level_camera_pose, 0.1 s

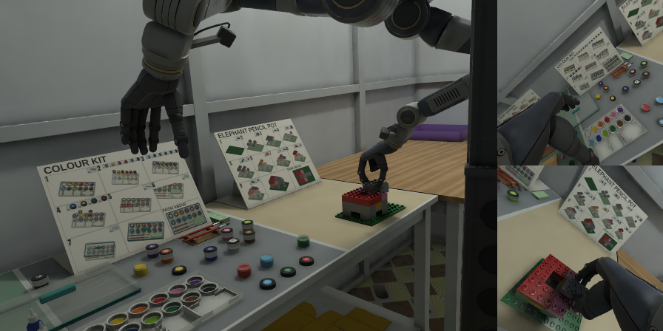R 358 327 1133, -1 100 0, -66 0 75, 26, tips 15 27 124, 23 68 125, 6 68 125, -10 43 56, -22 42 51. L -149 92 629, 0 100 0, 66 0 -75, 96, tips 15 12 123, 21 -106 124, 4 -106 125, -13 -107 122, -28 -104 102. Base. Camera 422, -2 21 98, 100 9 0
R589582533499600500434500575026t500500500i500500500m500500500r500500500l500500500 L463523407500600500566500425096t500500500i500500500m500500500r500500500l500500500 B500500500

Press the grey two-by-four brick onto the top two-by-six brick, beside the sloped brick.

R589584533499600500433500575010t502527491i498486496m500486495r499499500l501499501
